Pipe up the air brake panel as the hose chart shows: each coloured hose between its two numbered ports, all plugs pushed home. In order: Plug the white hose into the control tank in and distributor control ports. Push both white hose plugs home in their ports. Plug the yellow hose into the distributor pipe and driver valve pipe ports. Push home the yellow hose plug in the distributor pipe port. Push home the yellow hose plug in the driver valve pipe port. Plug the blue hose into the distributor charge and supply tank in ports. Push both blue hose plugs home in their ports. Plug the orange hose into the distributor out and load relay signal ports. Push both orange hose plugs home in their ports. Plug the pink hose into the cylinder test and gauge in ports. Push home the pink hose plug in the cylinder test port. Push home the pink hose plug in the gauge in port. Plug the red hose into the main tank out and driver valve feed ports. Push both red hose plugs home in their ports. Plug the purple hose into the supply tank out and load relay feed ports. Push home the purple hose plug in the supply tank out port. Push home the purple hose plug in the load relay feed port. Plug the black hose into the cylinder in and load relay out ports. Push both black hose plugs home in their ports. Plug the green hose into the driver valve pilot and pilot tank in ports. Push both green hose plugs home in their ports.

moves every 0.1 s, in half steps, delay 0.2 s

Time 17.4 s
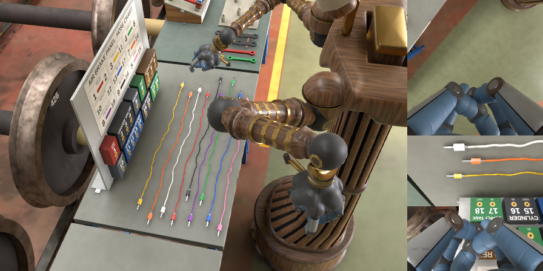C550 R476872679444582512428460443000t500526637i473503604m500528679r472500679e593800738 L562750390502600499518501598000t500474637i472497604m500472679r473500679e509729465

L524494499494486493500e493524487
L526494499494484493500e494524489
L531492500494484491500e494522489
L533492499494482489500e493526487
L535490501492480490500e493530485
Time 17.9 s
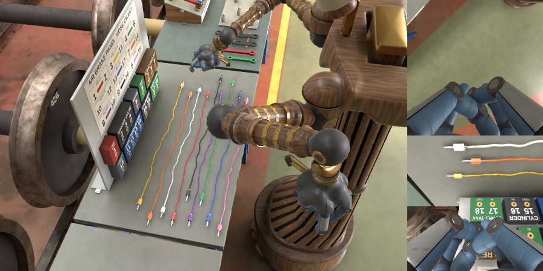C550 R476872679444582512428460443000t500526637i472503604m500528679r472500679e593800738 L568749390508600495506504600000t500474637i472497604m500472679r473500679e509733462

Rt500508484 L537488500489480488500e493532485
L537488502489478486500e492534483
L538486504489476486500e494538481
L538484506488474484500e495540478
L540482506488474484500e497544476
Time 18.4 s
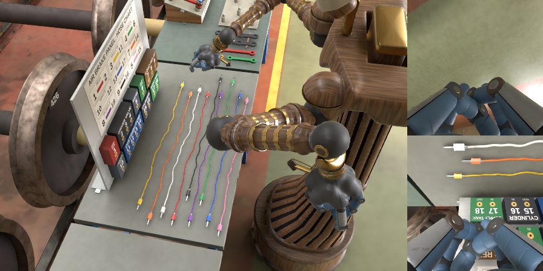C550 R476872679444582512428460443000t500526636i473503604m500528679r472500679e593800738 L578746390522597489487514598000t500474637i472497604m500473679r473500679e508740457

L539480508486474483500e499546476
L537478511484472481500e499548476
L535476513482470481500e499552476
L534476515481470479500e502552473
L532474516481472479500e504556472
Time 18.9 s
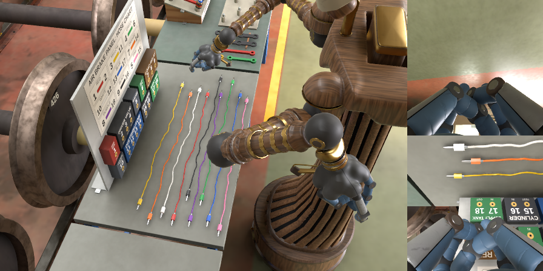C550 R476872679444582512428460443000t500526637i472503604m500528679r472500679e593800738 L588740392541590483466532588000t500474636i472497604m500473679r473500679e508752450

L528472517479472478500e508556472
L527472519479472476500e509560474
L521472520477472476500e511562473
L515472523477472476500e513568473
L511472524476474474500e515570474
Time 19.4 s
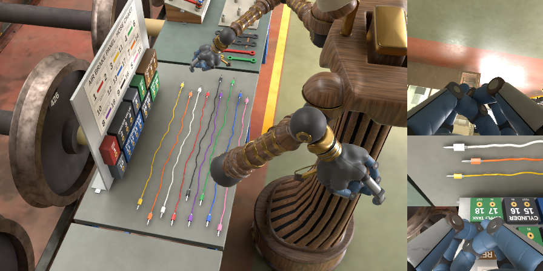C550 R476872679444582512428460443000t500526636i472503604m500528679r472500679e593800738 L596732396563575480453557568000t500474637i472497604m500473679r473500679e510766442

L505472522474474473500e517572476
L499474523472476473500e523572475
L493476524471478471500e526574476
L489480523471480471500e526576480
L482482522471482471500e532576479
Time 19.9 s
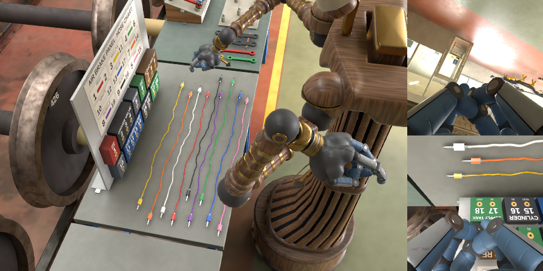C550 R476872679444582512428460443000t500526638i472503604m500528679r472500679e593799738 L597724403584551481458582538000t500474636i472497604m500473679r473500679e515784434

L476484521471484469500e533574483
L470488521469488468500e536580486
L461488520467494468500e540578487
L459492519465498471500e546572486
L456492515466506473500e548562486
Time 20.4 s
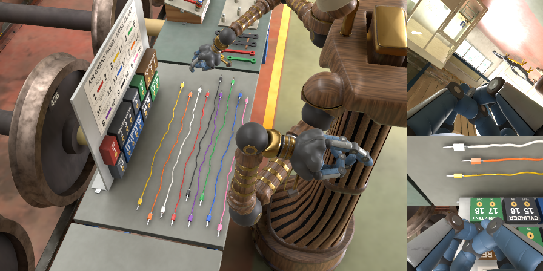C550 R476872679444582512428460443000t500527636i472503604m500528679r472500679e593800738 L590718408597519483482598506000t500474637i472497603m500473679r473500679e524806428

L456492515466514476500e544548487
L458488513470522482500e540532485
L455484512472528483500e539518481
L453482512476532483500e539508480
L447482511480536482500e537502480
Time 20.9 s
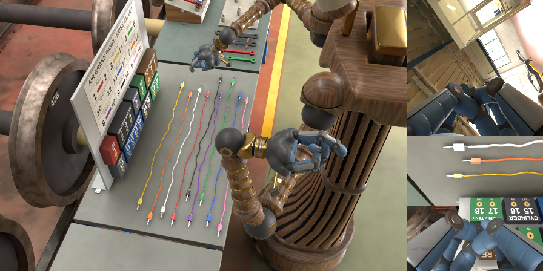C550 R476872679444582512428460443000t500526638i472503603m500528679r472500679e593800738 L576715412594489469502597474000t500473636i472497604m500473679r473500679e537821424

L441482511482538481500e536496478
L435486512485538479500e536494478
L429492513487540476500e539496480
L425502514490540473500e539496481
L421510515494538471500e539496481
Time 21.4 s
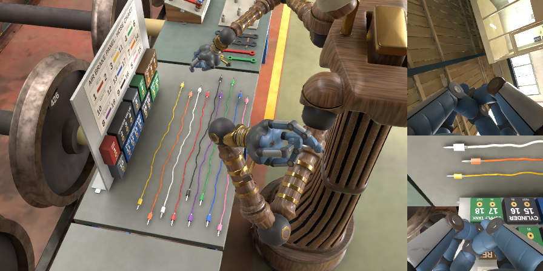C550 R476872679444582512428460443000t500527636i472503604m500528679r472500679e593800738 L557710414574465443508589455000t500474638i472497603m500473679r473500679e548822418

L417520516495538468500e539496483
L409530515499538465500e539496483
L399540513504538462500e534496485
L392550513508540461500e524494489
L390554513510540461500e517494492
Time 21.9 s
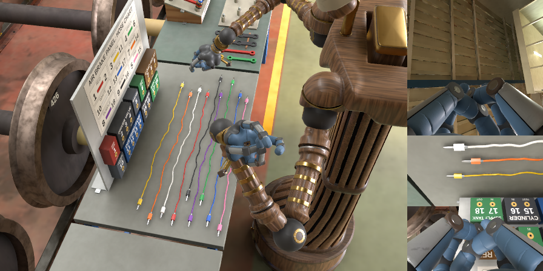C550 R476872679444582512428460443000t500526636i472503603m500528679r472500679e593800738 L531716417535445424516583447000t500473636i472497604m500473679r473500679e560821413

L393558515512538463500e509492494
L397560518513536465500e502492498
L400562521515534466500e495494497
L405564524515532466500e490490500
L410566527516532468500e490490500
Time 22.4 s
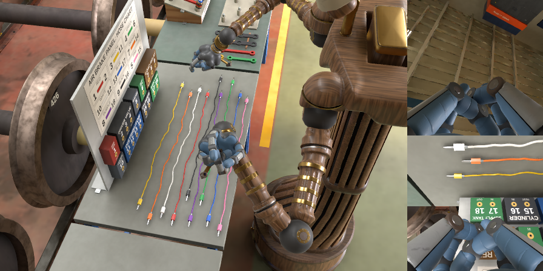C550 R476872679444582512428460443000t500527636i472503603m500528679r472500679e593800738 L498733421488449415526581448000t500474636i472497603m500473679r473500679e565820411

L417568532516530470500e486490501
L425570534516528470500e486490501
L432572537516526470500e486492501
L439572540516524470500e484492501
L447572540517522472500e484492501
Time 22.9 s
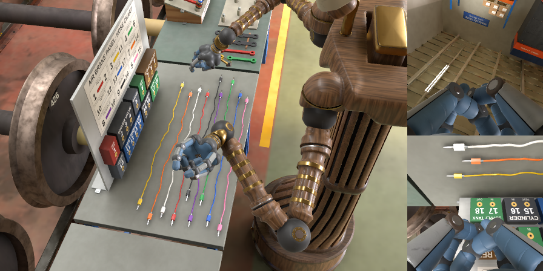C550 R476872679444582512428460443000t500527635i472503604m500528679r472500679e593800738 L473754429453470417536579451000t500473636i472497603m500473679r473500679e563818411

L456574542515522472500e486492503
L462572543515520472500e488496501
L468570542515518474500e486492501
L476570540513516475500e486492503
L482568539513516475500e490496502
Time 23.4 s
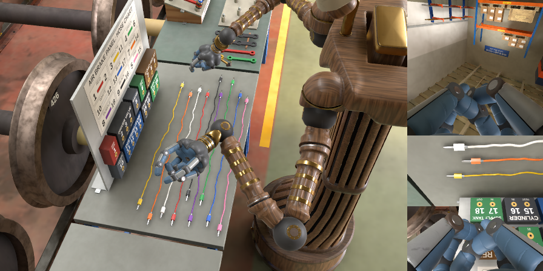C550 R476872679444582512428460443000t500527637i472503603m500528679r472500679e593800738 L458777440433495426547575454000t500473635i472497604m500473679r473500679e560817411

L486564538513514477500e490496500
L491562535511512477500e488496502
L495560534512512479500e492498502
L499554533510510481500e492496500
L502550530508510482500e492496502
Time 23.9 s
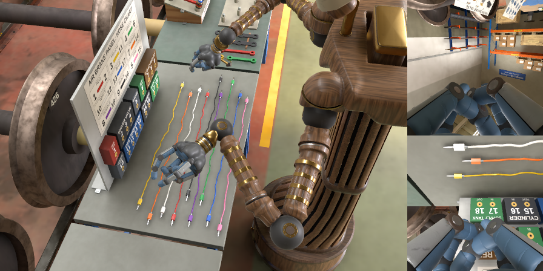C550 R476872679444582512428460443000t500527635i472503603m500528679r472500679e593800738 L453797451426519436557569455000t500473637i472497603m500473679r473500679e557815412

L504546528508508482500e490498502
L505542523509506484500e489498504
L505538522507506484500e490496502
L506532519507506486500e492496502
L508528517506506489500e495498503
